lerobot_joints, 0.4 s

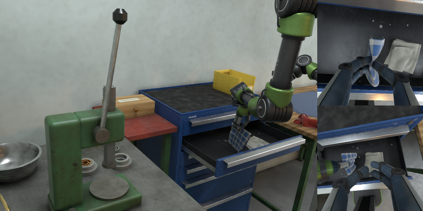R joints 8 -21 132 45 -89 83, 412 -175 1052, 44 3 -90, -3 -100 -5, 4, tips 0 -11 145, 12 10 147, -12 10 146. L joints -26 -1 91 36 -66 105, 448 -21 895, 16 -3 -99, 0 -100 3, 0, tips 0 12 144, 12 -3 146, -12 -5 145. Torso joints 785. Base. Camera -533 1110 1489, 80 -50 -33, -52 -85 6
{"right_j1.pos": 7.6, "right_j2.pos": -21.1, "right_j3.pos": 131.9, "right_j4.pos": 44.8, "right_j5.pos": -89.3, "right_j6.pos": 83.5, "right_grip.pos": 3, "right_thumb_x.pos": 0.0, "right_thumb_y.pos": -11.4, "right_thumb_z.pos": 145.5, "right_index_x.pos": 11.5, "right_index_y.pos": 9.6, "right_index_z.pos": 146.8, "right_middle_x.pos": -11.5, "right_middle_y.pos": 9.7, "right_middle_z.pos": 146.4, "left_j1.pos": -26.3, "left_j2.pos": -1.4, "left_j3.pos": 91.5, "left_j4.pos": 36.5, "left_j5.pos": -66.4, "left_j6.pos": 105.2, "left_grip.pos": 0, "left_thumb_x.pos": 0.0, "left_thumb_y.pos": 11.8, "left_thumb_z.pos": 143.6, "left_index_x.pos": 11.5, "left_index_y.pos": -2.9, "left_index_z.pos": 145.6, "left_middle_x.pos": -11.5, "left_middle_y.pos": -4.9, "left_middle_z.pos": 145.5, "t1.pos": 785.0, "forward.pos": 0.0, "left.pos": 0.0, "turn_left.pos": 0.0}

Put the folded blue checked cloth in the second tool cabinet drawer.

{"right_j1.pos": 7.6, "right_j2.pos": -21.2, "right_j3.pos": 131.9, "right_j4.pos": 44.8, "right_j5.pos": -89.3, "right_j6.pos": 83.4, "right_grip.pos": 3, "right_thumb_x.pos": 0.0, "right_thumb_y.pos": -11.4, "right_thumb_z.pos": 145.8, "right_index_x.pos": 11.5, "right_index_y.pos": 9.8, "right_index_z.pos": 147.1, "right_middle_x.pos": -11.5, "right_middle_y.pos": 10.0, "right_middle_z.pos": 146.7, "left_j1.pos": -20.1, "left_j2.pos": -2.4, "left_j3.pos": 86.3, "left_j4.pos": 44.1, "left_j5.pos": -65.2, "left_j6.pos": 94.9, "left_grip.pos": 0, "left_thumb_x.pos": 0.0, "left_thumb_y.pos": -10.7, "left_thumb_z.pos": 131.5, "left_index_x.pos": 11.5, "left_index_y.pos": 15.3, "left_index_z.pos": 135.9, "left_middle_x.pos": -11.5, "left_middle_y.pos": 12.5, "left_middle_z.pos": 136.3, "t1.pos": 785.0, "forward.pos": -0.1, "left.pos": -0.1, "turn_left.pos": 0.0}
